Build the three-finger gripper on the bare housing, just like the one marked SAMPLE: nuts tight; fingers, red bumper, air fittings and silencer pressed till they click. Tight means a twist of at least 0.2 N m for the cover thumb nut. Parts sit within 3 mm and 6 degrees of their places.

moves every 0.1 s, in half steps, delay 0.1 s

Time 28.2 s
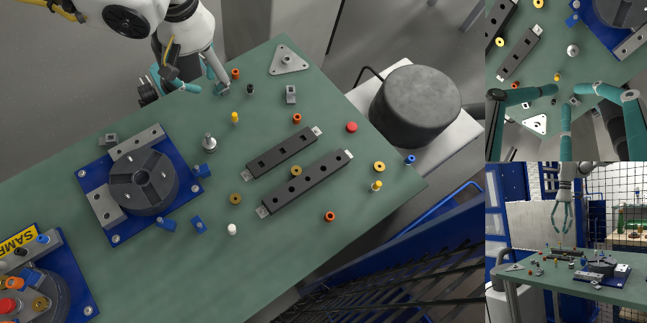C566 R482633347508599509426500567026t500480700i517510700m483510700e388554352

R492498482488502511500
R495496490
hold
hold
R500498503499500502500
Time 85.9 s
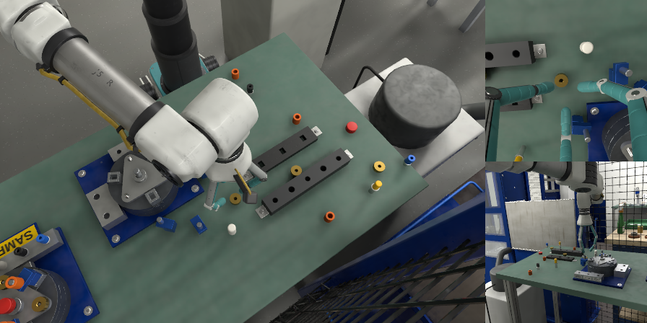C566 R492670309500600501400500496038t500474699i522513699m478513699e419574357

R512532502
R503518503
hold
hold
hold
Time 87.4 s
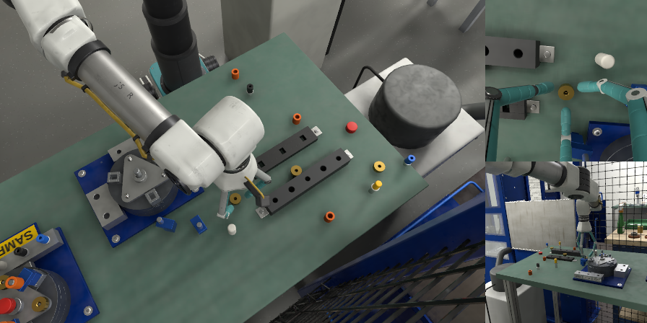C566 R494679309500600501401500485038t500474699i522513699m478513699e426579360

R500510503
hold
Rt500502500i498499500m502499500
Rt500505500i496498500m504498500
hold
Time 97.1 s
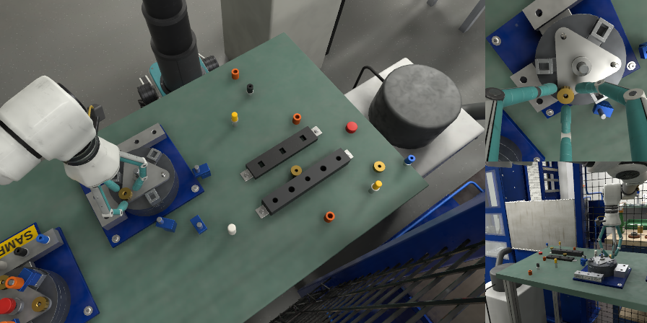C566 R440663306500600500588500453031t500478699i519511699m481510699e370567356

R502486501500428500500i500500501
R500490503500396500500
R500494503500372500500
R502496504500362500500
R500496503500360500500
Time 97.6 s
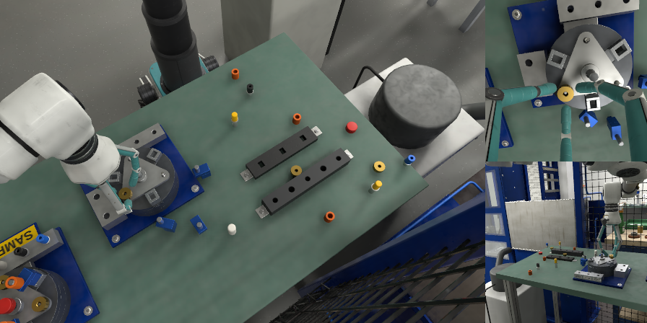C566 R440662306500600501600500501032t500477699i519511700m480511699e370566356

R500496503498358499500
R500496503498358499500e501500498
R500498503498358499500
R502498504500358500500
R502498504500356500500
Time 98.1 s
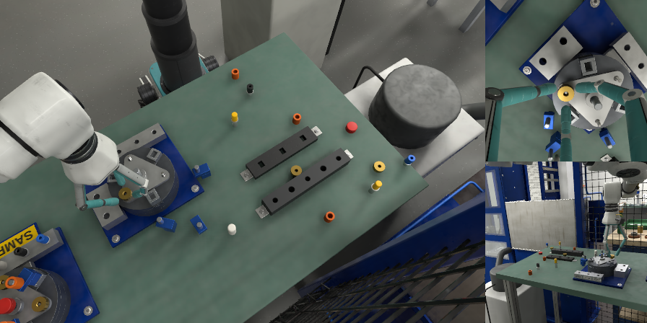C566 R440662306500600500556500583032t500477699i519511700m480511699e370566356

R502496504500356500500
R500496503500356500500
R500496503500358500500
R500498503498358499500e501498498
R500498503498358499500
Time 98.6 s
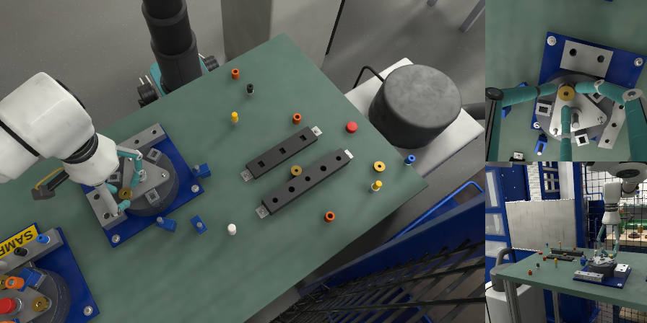C566 R440662306500600501462499592032t500477699i519511700m480511699e370566356

R500496503498358499500
R500496503500358500500
R500496503500356500500
R502498504500356500500
R502498504500356500500
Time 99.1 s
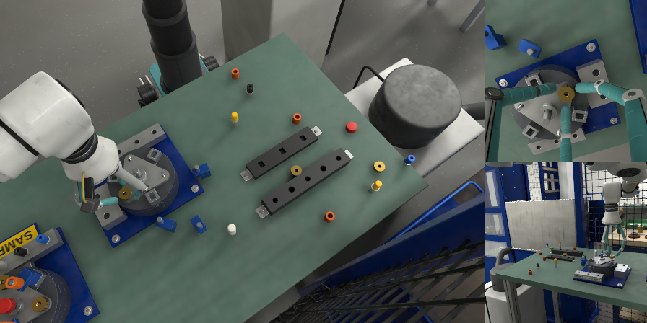C566 R440662306500600500402500520032t500477699i519511700m480511699e370565356

R502498504500358500500
R500496503500358500500
R500496503500358500500e500496500
R500496503500358500500
R500496503500358500500
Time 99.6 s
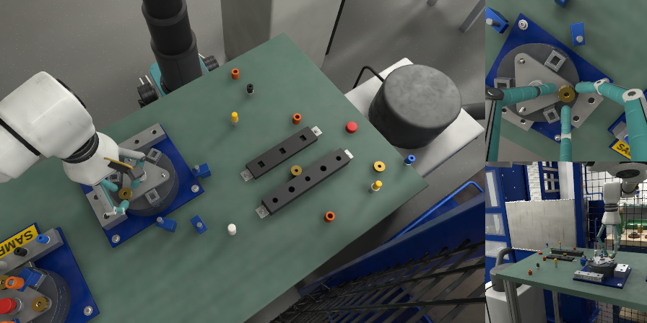C566 R440662306500600500429500430032t500477699i519511700m480511699e370566356

R503496503500356500500
R500498503500356500500
R500500503500362500500
R500504503500384500500
R500508503500414500500
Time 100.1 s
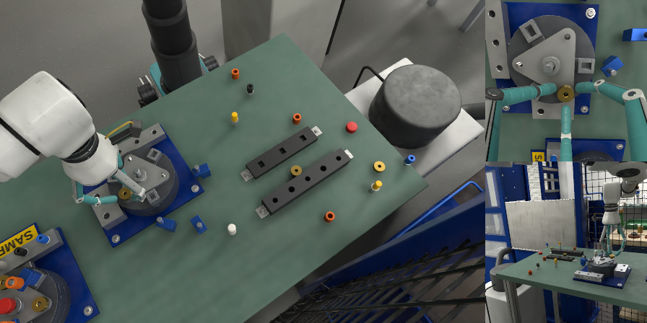C566 R440662306500600500518500402032t500477699i519511700m480511699e370566356

R500508503500448500500
hold
hold
R502498504t500502501i497498500m502499501
Rt500504501i495497500m503498501
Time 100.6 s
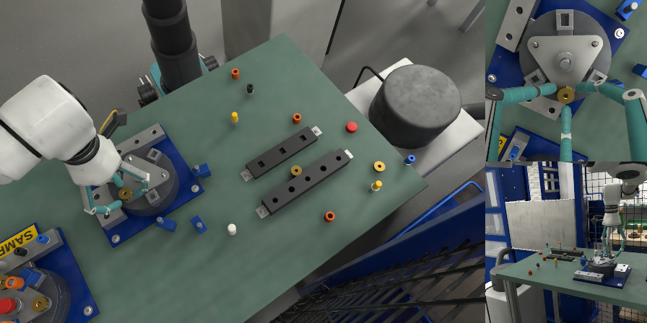C566 R440663306500600500554500416032t500477699i519511700m480511699e370567356

R502500504t500504500m504498500
Ri497499499
R500498503t500507498i492496497m508495497
Rt500511497i487493495m513492495
Rt500511497i485492495m515492495
hold
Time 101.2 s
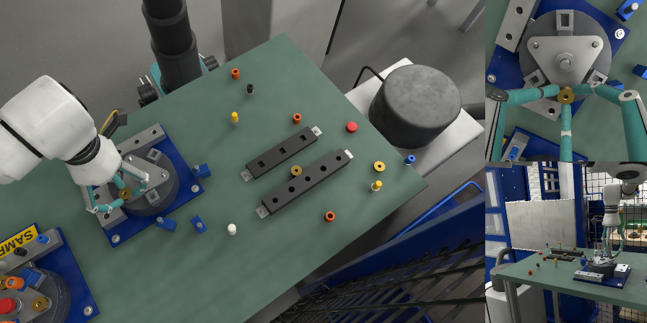C566 R440664306500600500555500416020t500483699i514508699m485509699e370567356

hold
R500496503500546500500
R500496503500592500500
R500496503500630500500e500498500
R500496503500644500500
R502496504500648500500
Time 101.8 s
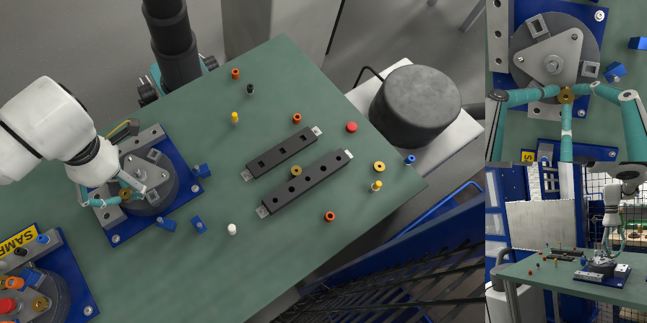C566 R440664306500600500511500401020t500483699i515507699m486509699e370567356

R502496504500650500500
R502496504500650500500i485494495m512491496
R502496504499650502500
R502496504499650502500e503500500
R502496504499650502500
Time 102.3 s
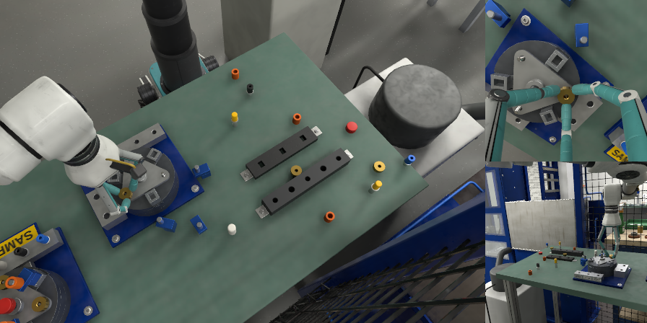C566 R440664306500600500421500439020t500484699i514508699m485509699e370567356

R502496504500650500500t500508498i487494496m511492496
R502496504500652500500t500507498i488495496m510493496
R502496504500652500500m509493496
R502496504500652500500t500506498i489496496m508493497e500498500
R502496504500650500500t500505498
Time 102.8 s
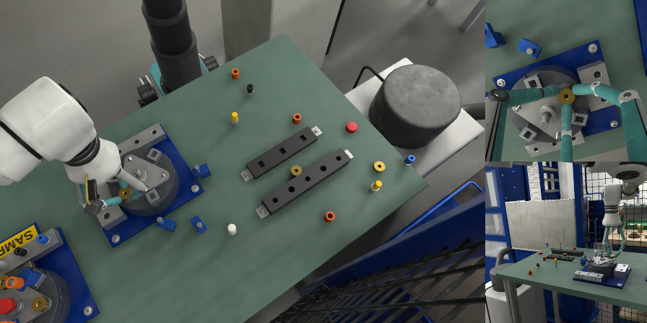C566 R440664305500600500407500537021t500484699i515508700m485509699e370567356

R502496504499650502500
R502496504499650502500t500507497i486495495m510493496
R502496504499650502500t500510497i484494494m512492495
R503496503500650500500
R503496503500650500500
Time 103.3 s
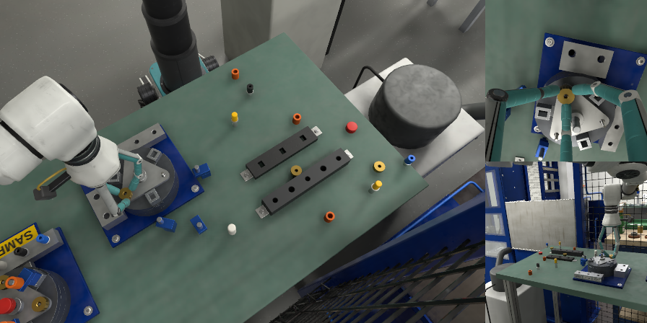C566 R440664306500600500484500599020t500483699i514508699m486509699e370566356

R503496503500652500500e504500498
R503496503500652500500
R503496503499652502500
R503496503499650502500
R503496503499650502500
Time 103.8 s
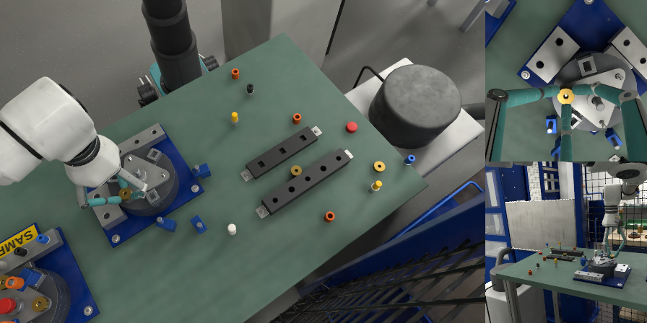C566 R440664306500600500577500564020t500483699i514508699m486509699e370566356

R503496503500650500500
R503496503498650499500
R500494503498644499500t500508498i488495496m509494497e497498500
R500494503500606500500t500503499i496498499m503498499
Rt500499500i501500500m500501500
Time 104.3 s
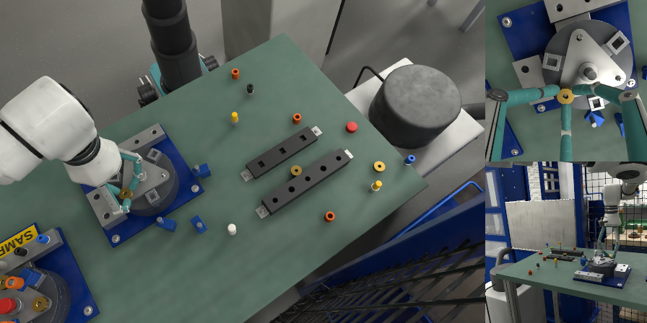C566 R440664306500600500595500469021t500483699i514508699m485508699e370567356

R502494501500524500500t500499500i501501500m499501500
Rt500498500i501502500m499501500
Rt500498500i502502500m498501500
Rt500498500m498501500
hold
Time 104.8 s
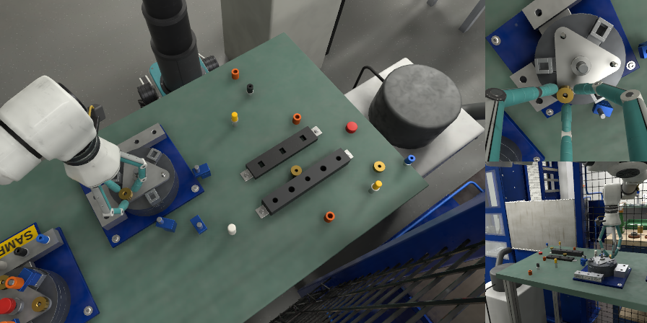C566 R440663305500600500588500453027t500479699i517510699m483510699e370566355

Ri502501500m498501500
Rt500499500
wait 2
R502496504500498500500
R502490504500484500500
R502486504500464500500
R500486503500428500500
R500490503500396500500
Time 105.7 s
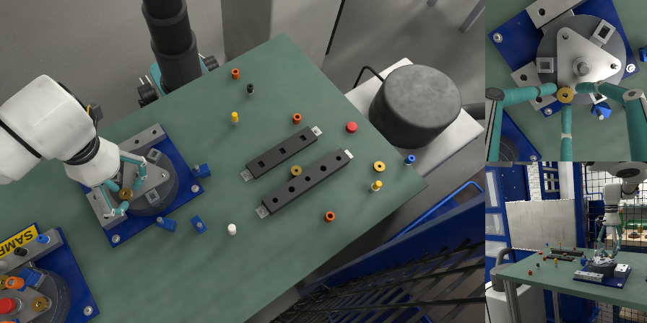C566 R440663306500600500591500460031t500478699i519511700m481511699e370566356

R500494503500374500500
R500496503500362500500
R500496503500358500500
R500496503500358500500
R502498504500358500500e499496502
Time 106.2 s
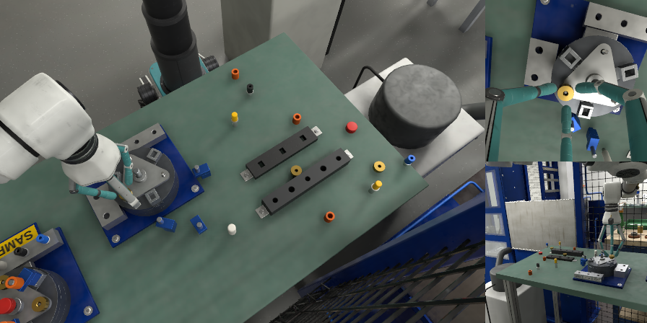C566 R440662306500600500592500539032t500478699i519511700m481511699e370566356

R502498504498358499500
R502496504498356499500
R500496503500356500500
R500498503500358500500
R500498503500358500500
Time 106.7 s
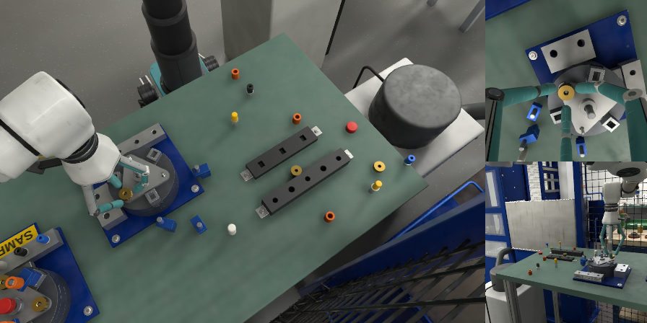C566 R440662306500600500519500598032t500478699i519511700m481511699e370565356

R502498504500358500500
R500496503500358500500
R500496503500358500500
R500496503498356499500e501500498
R500498503498356499500
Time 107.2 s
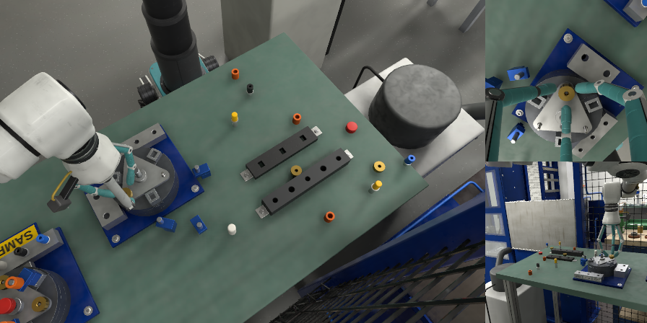C566 R440662306500600500430500571032t500478699i519511700m481511699e370566356

R500496503498356499500
R500496503500358500500
R502496504500358500500
R502498504500358500500
R502498504500358500500
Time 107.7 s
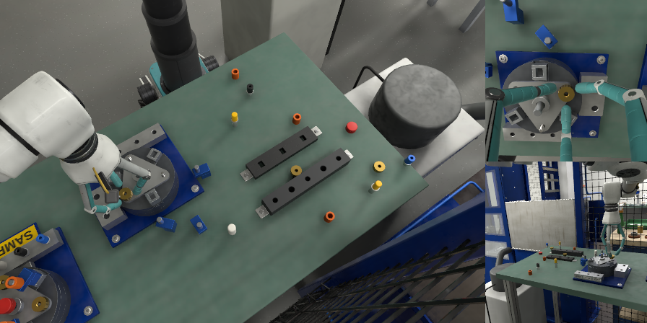C566 R440662306500600500402500481032t500478699i519511700m481511699e370566356

R500498503500358500500
R500498503500356500500e500498500
R500498503500356500500
R500496503500356500500
R500496503500358500500
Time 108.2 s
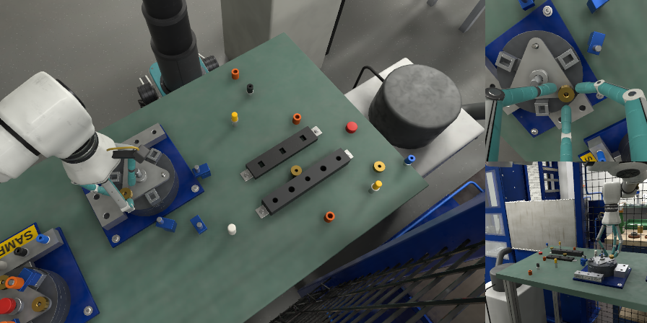C566 R440662306500600500461500408032t500478699i519511700m481511699e370566356

R500496503500362500500
R500504503500384500500
R502508504500414500500
R502510504500448500500
hold
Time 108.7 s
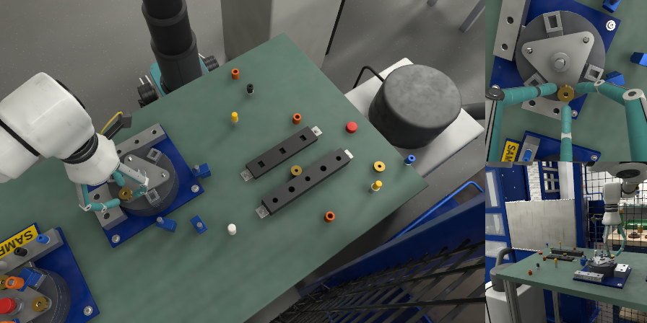C566 R440662306500600500545500411032t500478699i519511700m481511699e370566356

hold
R500498503t500502500i498499500m502498500
Rt500505500i496498500m504497500
R500498503i496498500
Rt500501500i498499500m502499500
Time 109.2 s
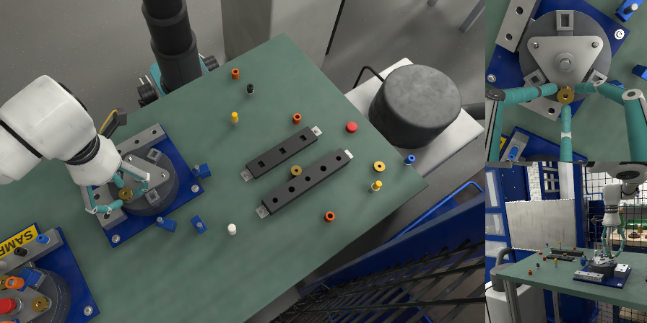C566 R440663306500600500555500416027t500480699i517510699m483510699e370567356

Rt500504499i494496498m507496498
Rt500505498i493496497m508495497
Ri494497498m507496498
Rt500505498i493496498m508496497
Rt500506498i492496497m509495497
Ri492495497
hold
Rt500506498i492495497m510494496
Rt500507498i491495497
R500496503500524500500
R500496503500568500500m510493496
R500496503500610500500i490495496e504498498
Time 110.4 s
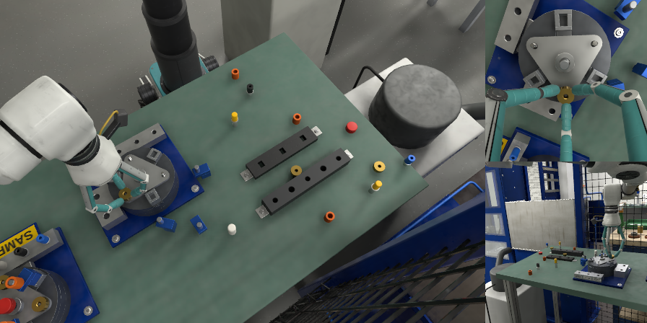C566 R440664306500600500550500413021t500483698i514508699m486509699e370567356

R502496504500636500500
R502496504500646500500t500508498i489495496m510492496
R502496504500650500500i488495496m511491496
R502496504500650500500t500509498i487494496
R502496504500650500500
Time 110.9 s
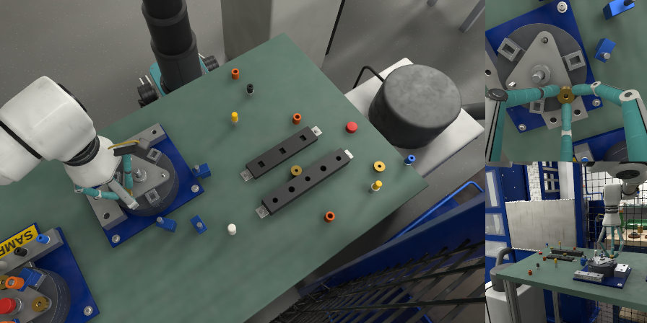C566 R440664306500600500461500408020t500483699i514508699m485509699e370566356

R502496504499650502500m512491495
R502496504499652502500e504498498
R502496504500652500500
R502496504500652500500
R502496504500650500500
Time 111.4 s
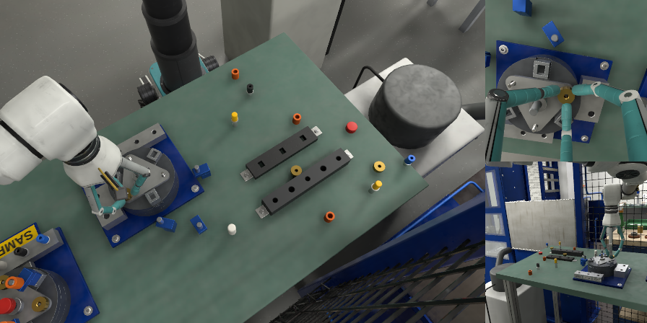C566 R440664306500600500401500486020t500484699i514508699m486509699e370566356

R502496504500650500500
R502496504500650500500
R502496504500650500500
R502496504500650500500i486494495m511489495e505498497
R502496504499650502500
